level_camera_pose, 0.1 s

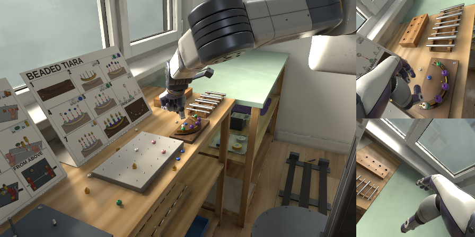R 280 119 1259, 0 100 0, -89 0 45, 96, tips 15 -12 123, 21 106 124, 4 106 125, -13 107 122, -28 104 102. L 1 417 870, 10 99 3, 32 0 -95, 10, tips 18 -29 107, 18 -65 107, 6 -43 74, -10 -40 66, -21 -40 59. Base. Camera 475, 0 44 90, 100 1 0
R570530565500600500411500545096t500500500i500500500m500500500r500500500l500500500 L500604468510599503532500405010t500500500i500500500m500500500r500500500l500500500 B500500500

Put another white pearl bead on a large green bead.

L499606474511599501515500401010r500501500
